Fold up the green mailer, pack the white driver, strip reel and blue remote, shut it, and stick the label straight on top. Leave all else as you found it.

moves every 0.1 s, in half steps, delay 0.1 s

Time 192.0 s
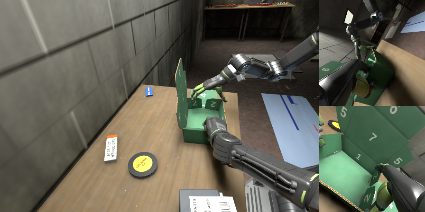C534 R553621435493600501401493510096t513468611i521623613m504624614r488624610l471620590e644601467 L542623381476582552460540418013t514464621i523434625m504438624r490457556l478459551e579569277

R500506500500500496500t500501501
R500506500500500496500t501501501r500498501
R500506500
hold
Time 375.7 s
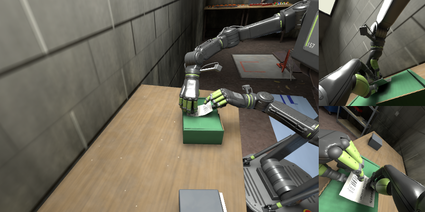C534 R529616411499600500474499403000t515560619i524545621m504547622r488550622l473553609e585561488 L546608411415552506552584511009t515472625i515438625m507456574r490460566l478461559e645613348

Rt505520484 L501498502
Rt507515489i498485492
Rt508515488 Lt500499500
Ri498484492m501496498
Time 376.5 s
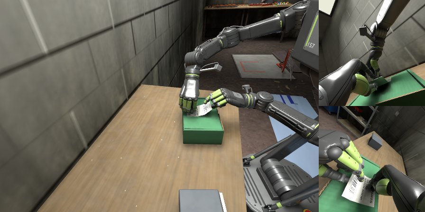C534 R529616411499600499474499403000t513566613i521542622m504543620r488550621l473553609e585561488 L546608411415552506552584511006t515468625i515438625m507456574r490460566l479461560e645613349

Rt502498504i502496497m500502502 L508492498t500500499
Rt501490507i504501499m500505503 L511490499t500500499
Rt501482509i505505501m499507504 L513490500
Rt498480508i502507502m499508504 L516490500
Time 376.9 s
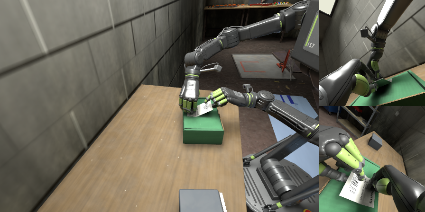C534 R529616411499600499474499403000t514565616i523542620m504543620r488549620l473553609e585561488 L547606411415552506552584511008t515470625i515438625m507456574r490460566l479461560e645614348

Rt497479508i501507502 L513490500t500497499
Rt497484506i501505501m498507504 Lt500496499
Rt499501501i500497499m499503502 L507494501t500495499
Rt502516490i499488496m500499500
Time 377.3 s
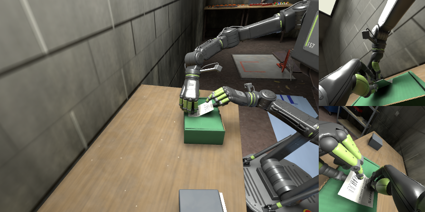C534 R530616411499600499474499403000t514561619i523546620m504544620r488549620l473553609e586561488 L548606411415552506552584511010t515472625i515438625m507456574r490460566l479461560e646614348

Rt501507496i498493499m500501502
R502510504t501495502i500499501m500503503 L500496500t500501500
R500514504t502486506i502503502m500506504 L493492499
R504518503t505516487i498490495m500498499 L488486500
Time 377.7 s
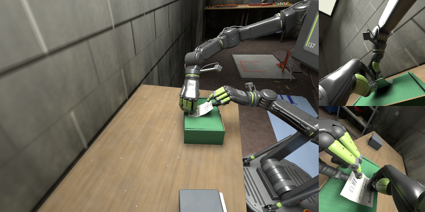C534 R529616411499600499474499403000t514563618i522542620m504543621r488549621l473553609e586561488 L549605411415552506552584511005t515467624i515438625m507456574r490460566l479461560e646614348

R504520503t505519485i498489495 L487482500
R503522505t506520484i498487494m500497499 L485480501
Rt508520484i499486493 L485480501
R504520507 L489482501
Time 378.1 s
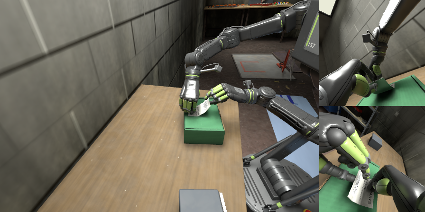C534 R529616410499600499474499403000t512563616i520541620m504542620r488548620l473553609e585561487 L546602411415552506552584511007t515469624i515438625m507456574r490460566l479461560e644613349

Rt508518486i499488494 L497484499
Rt507517488i499489495 L503488501
L504490500
Rt507515489i499491495m501500500 L506492499
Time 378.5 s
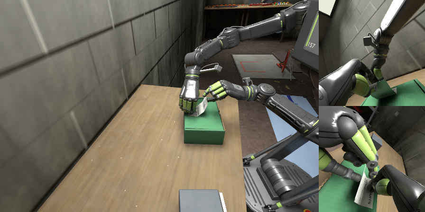C534 R529616410499600499474499403000t512563616i520540620m504541620r488549620l473553609e585561487 L545598411415552506552584511007t515469624i515438625m507456574r490460566l479461560e642613350

Rt506512493i499493496m500501501 L506494499
Rt507515490i499490495m501500500 L504494500
Rt507520485i498487493m500497499
hold
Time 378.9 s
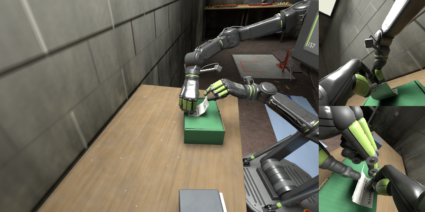C534 R529616410499600499474499403000t513563616i520540620m505542620r488549620l473553609e585561487 L546597411415552506552584511007t515469624i515438625m507456574r490460566l479461560e643613350

Rt505518488i499489493m500498499
Rt504508497i500495497m500502501
Rt503500503i501500499m499505502
Rt503495505i502502500m499506503
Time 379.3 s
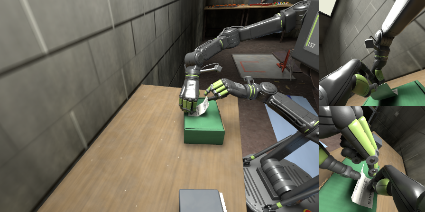C534 R529616410499600499474499403000t512563616i520540620m504541620r488549620l473553609e585561487 L546597411415552506552584511007t515469624i515438625m507456574r490460566l479461560e643613350

Rt502489506i504505501m498508503 L499500498
Rt501479508i502509504m499509505
Rt501486506i501505503m499507504
Rt502496502i500501502m499504503
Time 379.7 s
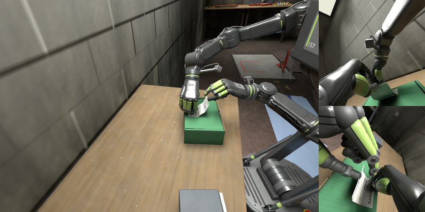C534 R529617410498600499474499403000t513563618i522542619m504543620r488549620l473553609e586561487 L546597411415552506552584511007t515469624i515438625m507456574r490460566l479461560e643613350

Rt502494502i500501502
Rt502490504i500503503m500505504
Rt507521482i498487493m501496498
Rt506520485i498488494m501497499
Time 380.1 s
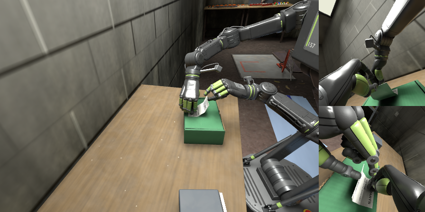C534 R529616410499600499474499403000t513562617i521542620m504543620r488549620l473553609e585561487 L546597411415552506552584511007t515469624i515438625m507456574r490460566l479461560e643613350

Rt506518486i498488495
Rt507519484i498486493m501496498
L503498501
Rt505515490i499489494m500499500 L507496501
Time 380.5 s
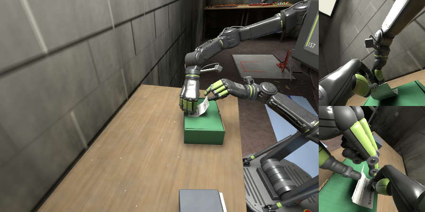C534 R529616410499600499474499403000t513564615i520541621m505542620r488550621l473553609e585561487 L546597411415552506552584511007t515469624i515438625m507456574r490460566l479461560e643613350

Rt504506498i500494496m500502501 L509494500
Rt503500502i501498498m499504502 L511494499
Rt502493506i503502499m499506503 L512494500
Rt501486507i504505501m498508504 L512492500
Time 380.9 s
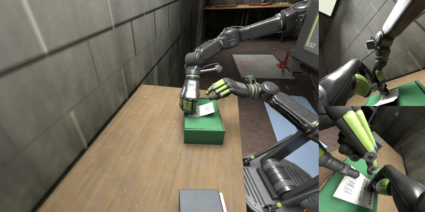C534 R530616410499600499474499403000t512564616i520541620m504542620r488549620l473553609e585561487 L547596411415552506552584511007t515469624i515438625m507456574r490460566l479461560e644613349

Rt499482507i502508503m498508505 L512490500
Rt499481507i501508504m498508505 L512488500
Rt502504498i499497500m499502502 L511488499
Rt505519486i499489495m500498499 L511490499
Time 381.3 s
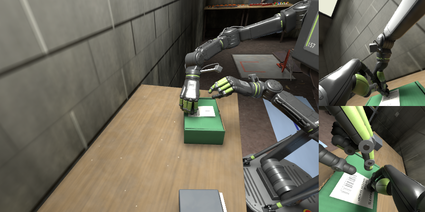C534 R529616410498600499475499403000t513562618i522543619m504543620r488550620l473553609e586561487 L550595411415552506552584511007t515469624i515438625m507456574r490460566l479461560e645614349

Rt506523482i498486494m500497499 L507492501
Rt506519485
Rt508518485i500486493m501497499
hold
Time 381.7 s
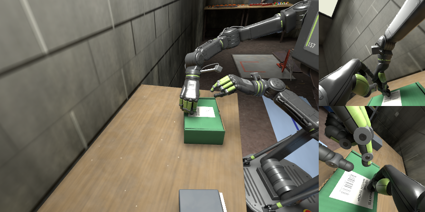C534 R529616410499600499474499403000t512565615i520541620m504543620r488549620l473553609e585561487 L552593410415552506552584511007t515469624i515438625m507456574r490460566l479461560e646614349

Rt506514491i500489494m500498500
R503520510t504510495i501492495m500500501 L502498499t500504500i499496500
R503506510t503502500i502498497m499504501r499505502l499503500 L508494482t500516500i499484500
R503486510t502482508i503513501m498514503r499512502l499507500 L516490459t500527500i499473500
R502472508t500469511i504520501m498524504r499516502l500515500 L516488446i500476500
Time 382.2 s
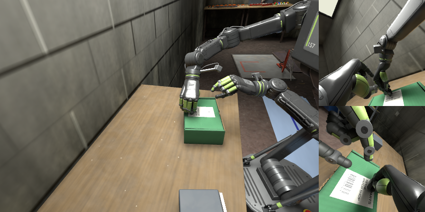C534 R530616411500600500474500403000t513565615i522542619m504544620r488551621l472554609e585561487 L553592408415552506553584511020t515478624i515429626m507456575r490460566l479461560e646614347

R503462501t498462512i502521503m499523504r500512500l500514500 L513488440
R502468499i502520503r500505499 L508490439
R501478502500502500500t499472506m500509501r501505499l501506500 L500492438
R498486501t500490500i500507501m501503500 L496494438
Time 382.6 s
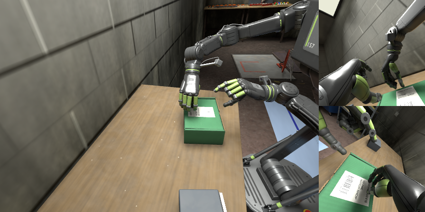C534 R529610411500600500474500403020t512531627i525565622m502567624r487565622l472569609e585558489 L554590395415552507552584511049t515497624i515410626m507456574r490460566l479461560e650611336

R496494502500502500500t501496499i499502501m501501501 L495494441
R498502501500502500500i498500502 L496492438
R501508502t502499499 L496492438
R503510501i498500501 L497494440
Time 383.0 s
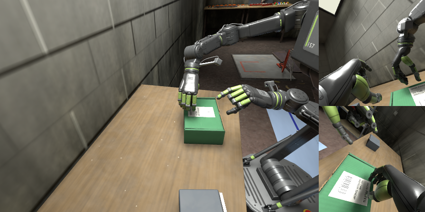C534 R529610411500600500473500404029t513525627i524569624m503569625r488569621l473571609e585558489 L553589381415552507552584511049t515497624i515410626m507456574r490460566l479461560e653605323

R503510501t501500499 L497494440
R501512502t501500499 L496492438
R501512502e498498496 L495492441
R503512501t501500499i499500501m501499500e498500496 L498494462
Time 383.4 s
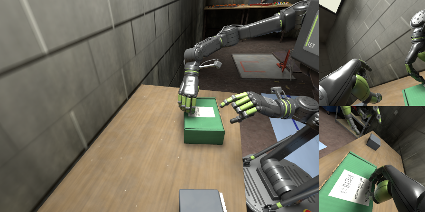C534 R528613411500600500472500404029t514525625i522569624m503569625r488569621l473571609e585559488 L551588367415552507552584511049t515497624i515410626m507456574r490460566l479461560e656598311

R503512501 L500496487
R504512503
R502512504 L502498504
R502502504
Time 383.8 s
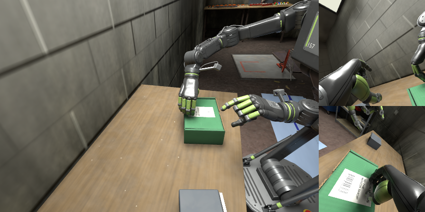C534 R529615411500600500473500404028t515525624i521569625m504568625r488569621l473571609e585560488 L551588364415552507552584511049t515497624i515410626m507456574r490460566l479461560e657594307

R504486503
R507474501
R514470501
R538482500 L504496503500500500500
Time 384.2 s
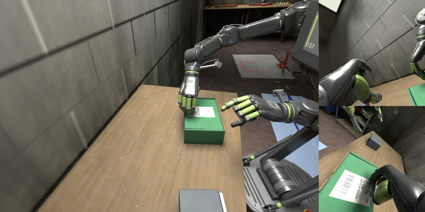C534 R529612411500600500473500404028t515525624i521569625m504568625r488569621l473571609e585559489 L551588364415552506553584511049t515497624i515410626m507456574r490460566l479461560e657595308

R563496498
R553512496
R522526499
R505530502
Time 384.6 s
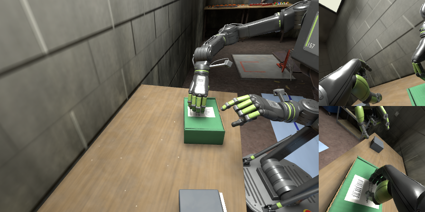C534 R539613410499600500472500404028t515525624i521569625m504568625r488569621l473571609e587559495 L551588364415552507553584511049t515497624i515410626m507456574r490460566l479461560e657595307

R501524502
R501500502
R504486503e496486502
R505474502
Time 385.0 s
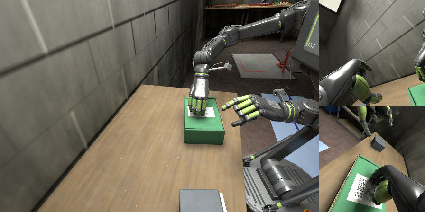C534 R539615410500600500472500404028t515525624i521569625m504568625r488569621l473571609e587561494 L551588364415552507553584511049t515497624i515410626m507456574r490460566l479461560e657595307

R512470500
R540482499
R564494497
R551512497
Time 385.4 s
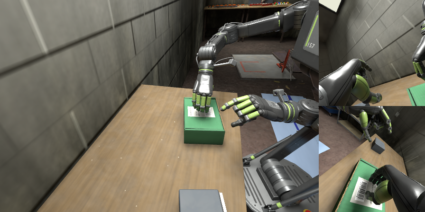C534 R545611410500600500472500404028t515525624i521569625m504568625r488569621l473571609e587558497 L551588364415552507553584511049t515497624i515410626m507456574r490460566l479461560e657594308

R521524500
R503528501
R500524500
R503512501
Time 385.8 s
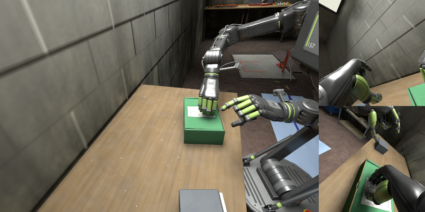C534 R549616409500600500472500404029t515524625i521569625m504568625r488569621l473571609e589561499 L551588364415552506553584511049t515497624i515410626m507456574r490460566l479461560e657594308

L503498501
R502494504t500501500
R502474504
R502456504
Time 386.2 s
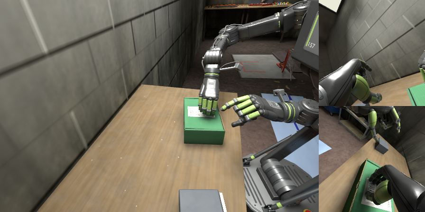C534 R549615409500600501472501404028t515525624i521569625m504568625r488569621l473571609e589561499 L551588364415552507553584511049t515497624i515410626m507456574r490460566l479461560e657594308

R504452507
R504466507
R503480505
hold
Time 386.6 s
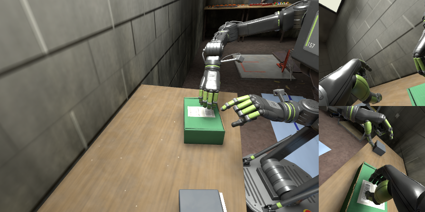C534 R549607410500600500472500404028t515525624i521569625m504568625r488569621l473571609e588557500 L551588364415552507553584511049t515497624i515410626m507456574r490460566l479461560e657594307

R501496502
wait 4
R502498504 L504498503
hold
hold
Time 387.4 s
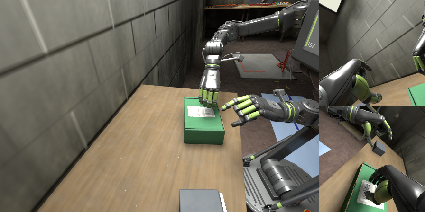C534 R549606410500600500472500404028t515525624i521569625m504568625r488569621l473571609e588557501 L551588364415552507553584511049t515497624i515410626m507456574r490460566l479461560e657594307

hold
R510476543t500490500i500509500m500510500r500510500l500509500e511482537
R517458582t500478500i500521500m500519500r500519501l500521499e526470572
R521456600t500479500i500520500m500520500l500520499
R523466604m500514500r500514500l500512498
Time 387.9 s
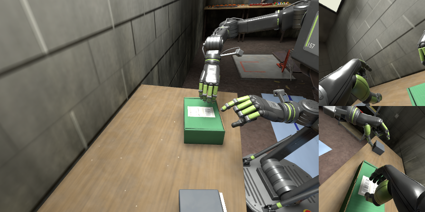C534 R551602419499600500472500404045t515517625i521577626m504577625r488578622l473581610e591553509 L551588364415552507553584511049t515497624i515410626m507456574r490460566l479461560e657594307

R521474605
R520482603
R518484595i500501500
R516484584
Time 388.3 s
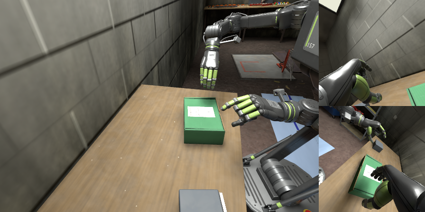C534 R555596442499600500472500404072t515503624i521590625m504590625r488591622l473590609e603551526 L551588364415552507553584511049t515497624i515410626m507456574r490460566l479461560e657595307

R513488557
R507494530
R503498510 L502498499
R501498502
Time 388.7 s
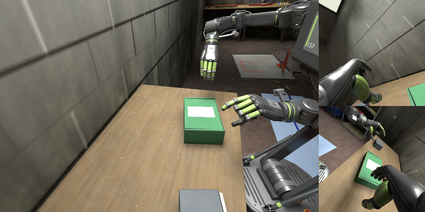C534 R558594455500600500472500404073t515503624i521591625m504590625r488591622l473590609e612549534 L551588364415552506553584511049t515497624i515410626m507456574r490460566l479461560e657595307

Re497490499
hold
hold
hold
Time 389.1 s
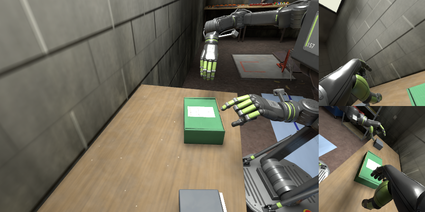C534 R558594455500600500473500404073t515503624i521591625m504590625r488591622l473590609e612548534 L551588364415552506553584511049t515497624i515410626m507456574r490460566l479461560e657594307

hold
hold
hold
hold
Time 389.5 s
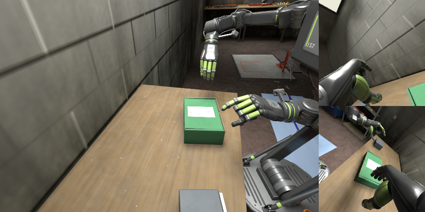C534 R558594455500600500472500404073t515503624i521591625m504590625r488591622l473590609e612548534 L551588364415552506553584511049t515497624i515410626m507456574r490460566l479461560e657594307

hold
hold
hold
hold
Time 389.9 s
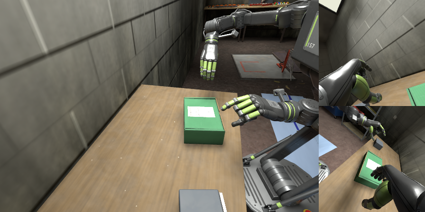C534 R558594455500600500472500404073t515503624i521591625m504590625r488591622l473590609e612548534 L551588364415552506553584511049t515497624i515410626m507456574r490460566l479461560e657594307

done
